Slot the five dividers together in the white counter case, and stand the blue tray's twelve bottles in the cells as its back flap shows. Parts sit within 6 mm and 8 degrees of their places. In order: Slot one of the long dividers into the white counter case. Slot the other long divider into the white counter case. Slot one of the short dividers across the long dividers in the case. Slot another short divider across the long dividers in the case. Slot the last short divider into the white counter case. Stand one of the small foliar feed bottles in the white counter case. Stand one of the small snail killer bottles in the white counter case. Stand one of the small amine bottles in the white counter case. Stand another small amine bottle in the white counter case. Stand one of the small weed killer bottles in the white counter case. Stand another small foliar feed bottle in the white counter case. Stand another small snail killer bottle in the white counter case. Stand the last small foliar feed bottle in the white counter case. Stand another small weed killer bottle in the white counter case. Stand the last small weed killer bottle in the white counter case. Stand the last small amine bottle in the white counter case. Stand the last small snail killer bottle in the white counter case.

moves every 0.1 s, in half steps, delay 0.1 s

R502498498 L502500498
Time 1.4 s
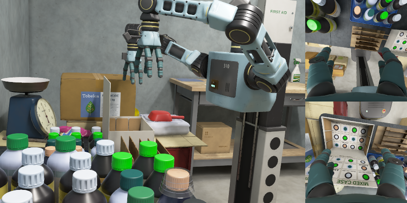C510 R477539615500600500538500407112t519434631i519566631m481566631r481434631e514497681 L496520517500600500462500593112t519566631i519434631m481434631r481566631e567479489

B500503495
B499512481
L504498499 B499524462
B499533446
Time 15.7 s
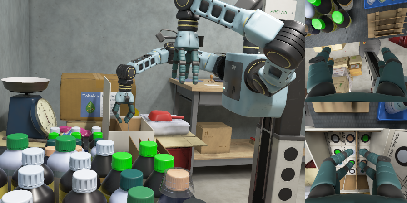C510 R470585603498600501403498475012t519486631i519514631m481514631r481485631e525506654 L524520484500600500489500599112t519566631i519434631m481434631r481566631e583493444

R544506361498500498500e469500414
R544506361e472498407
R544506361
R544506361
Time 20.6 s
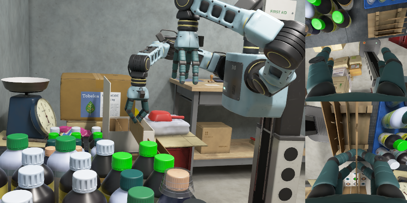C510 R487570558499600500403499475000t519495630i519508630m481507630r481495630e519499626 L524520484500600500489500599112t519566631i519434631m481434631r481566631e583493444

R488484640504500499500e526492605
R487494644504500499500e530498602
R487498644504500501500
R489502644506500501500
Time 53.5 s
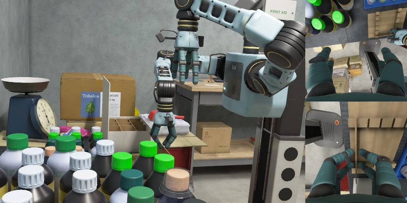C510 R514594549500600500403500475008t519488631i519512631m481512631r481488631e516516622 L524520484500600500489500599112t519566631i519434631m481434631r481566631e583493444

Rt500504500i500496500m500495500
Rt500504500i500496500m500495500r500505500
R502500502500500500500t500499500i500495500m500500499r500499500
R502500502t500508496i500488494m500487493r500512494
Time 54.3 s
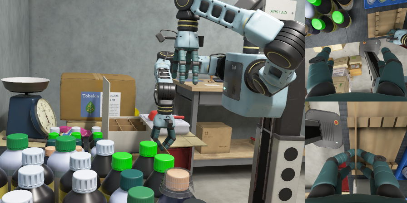C510 R514596549500600500403500476000t519493630i519506630m481506630r481493630e516517622 L524520484500600500489500599112t519566631i519434631m481434631r481566631e583493444

R499420506500486500500t500521488
R493410517500474500500e504456523
R485412528500464500500e507456535
R477422543500458500500
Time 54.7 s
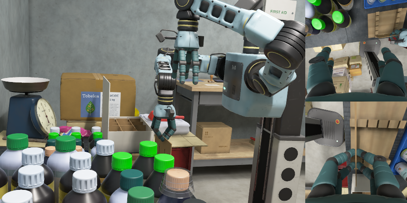C510 R514585550500600500405500469000t519493630i519506630m481506630r481493630e517512625 L524520484500600500489500599112t519566631i519434631m481434631r481566631e583493444

R469436554500454500500
R464450561502452500500
R462464563502452500500
R461472565502452500500
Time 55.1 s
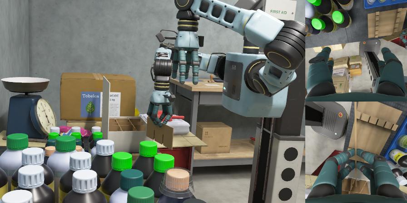C510 R509573557500600499415499447000t519493630i519506630m481506630r481493630e518507633 L524520484500600500489500599112t519566631i519434631m481434631r481566631e583493444

R462478563500452500500
R464482563500452500500
R464486563500452500500
R464490563502452500500
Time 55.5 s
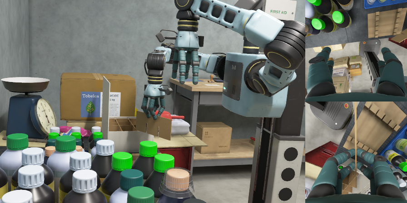C510 R503569567500600499433499426000t519493630i519506630m481506630r481493630e520507642 L524520484500600500489500599112t519566631i519434631m481434631r481566631e583493444

R464494563502452500500e516498541
R464498563502452500500
R464500563500452500500
R464502563500452500500
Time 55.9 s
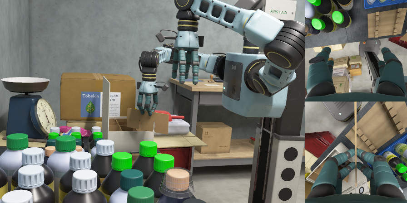C510 R496568578500600500456500410000t519493630i519506630m481506630r481493630e523507650 L524520484500600500489500599112t519566631i519434631m481434631r481566631e583493444

R463504565500452500500
R463504567502452500500
R462504571502452502500
R460504573502452502500
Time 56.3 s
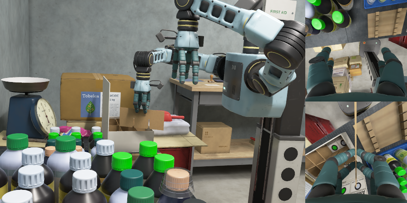C510 R490569588501600499481500402000t519493630i519506630m481506630r481493630e525509656 L524520484500600500489500599112t519566631i519434631m481434631r481566631e583493444

R459506577500452500500
R458508576500454500500
R460508573500460500500e516506525
R466508563502468502500e513500518
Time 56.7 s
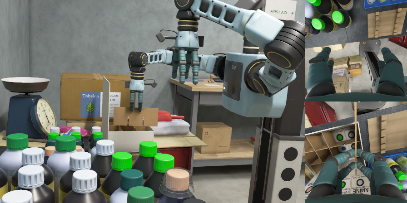C510 R483570600501600499509499400000t519493630i519506630m481506630r481493630e529511662 L524520484500600500489500599112t519566631i519434631m481434631r481566631e583493444

R474506549502476502500
R485506532
R493502517500492500500
hold
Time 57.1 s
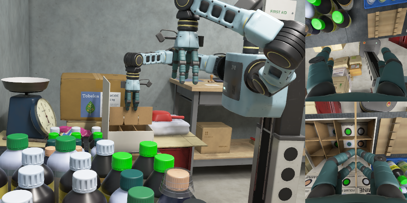C510 R478571609500600500524500403000t519493630i519506630m481506630r481493630e531512665 L524520485500600500489500599112t519566631i519434631m481434631r481566631e583493444

hold
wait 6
R502498498
hold
Rm500469479
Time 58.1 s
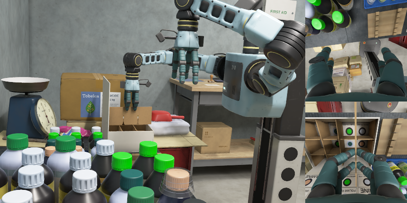C510 R478571610500600500525500403000t519493630i519506630m481506630r481493630e531512665 L524520485500600500489500599112t519566631i519434631m481434631r481566631e583493444

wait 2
R498502498502500502500
R494504497
R490506496
R490506498
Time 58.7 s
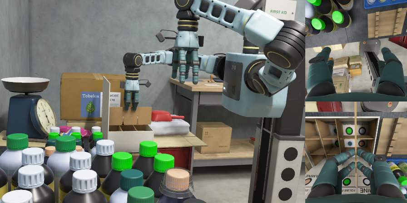C510 R477571609500600500525500403000t519493630i519506630m481506630r481493630e530512664 L524520485500600500489500599112t519566631i519434631m481434631r481566631e583493444

R492508499
R494512499
R498518500500500502500
R500526500
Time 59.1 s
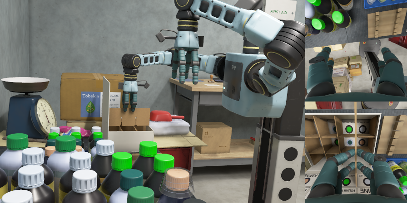C510 R475573609499600501525501403000t519493630i519506630m481506630r481493630e529512663 L524520485500600500489500599112t519566631i519434631m481434631r481566631e583493444

R502538500
R502550500
R502564500
R502574500
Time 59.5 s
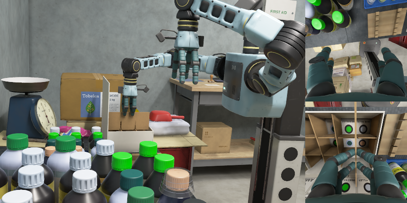C510 R475579609499600501525501403000t519493630i519506630m481506630r481493630e529515663 L524520485500600500489500599112t519566631i519434631m481434631r481566631e583493444

R502578502
R504578501
R504566501e492524489
R504552501e492514489
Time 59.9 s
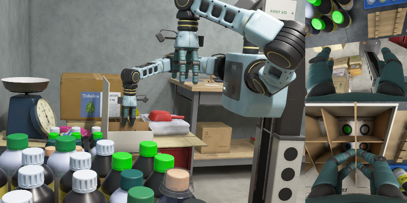C510 R475591609499600501525501403000t519493630i519506630m481506630r481493630e528520662 L524520485500600500489500599112t519566631i519434631m481434631r481566631e583493444

R502530502e493508491
hold
hold
Rt500520489r500533476
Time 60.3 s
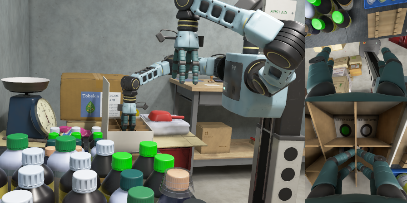C510 R475598609499600501525501403000t519493630i519506630m481506630r481493630e528521661 L524520484500600500489500599112t519566631i519434631m481434631r481566631e583494444

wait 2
R502500500t500511495i500483491m500483491r500518490
R502494500t500501500i500501500m500501500r500499500
R502476500t500498500i500502500m500502500r500498500
R502454498t500499500i500500499m500500499r500499500
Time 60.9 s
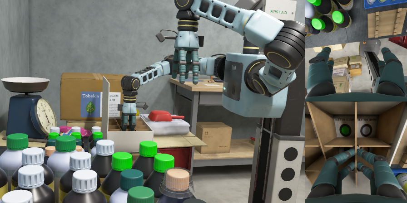C510 R475597609499600501525501403000t519492630i519508631m481507631r481492631e528521661 L524520484500600500489500599112t519566631i519434631m481434631r481566631e583493444

R504428490499504508500t500498499i500501499m500501499r500499499
R505410479496506515500t500496500i500503500m500503500r500497500
R509398457494510527500t500484500i500516500m500517500r500484500
R512394439492514535500t500486501i500515501m500515501r500486501e509456507
